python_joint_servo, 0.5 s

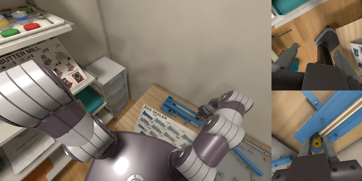R joints 32 63 15 72 0 30 -152, 460 -442 94, 0 -1 -100, 86 51 0, 32. L joints 63 -13 20 124 0 48 -35, 172 410 391, 0 1 -100, 48 -88 -1, 94. Torso joints 798. Base. Camera 14 16 906, 59 14 -80, 22 -97 0
right.servo_j([0.563, 1.099, 0.254, 1.255, -0.008, 0.529, -2.660])
right.gripper.move(0.032)
left.servo_j([1.106, -0.220, 0.358, 2.160, 0.000, 0.837, -0.608])
left.gripper.move(0.094)
torso.move(0.798)
base.move(0.000, 0.000, 0.000)

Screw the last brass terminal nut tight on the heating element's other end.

right.servo_j([0.568, 1.095, 0.258, 1.259, 0.003, 0.521, -2.560])
right.gripper.move(0.000)
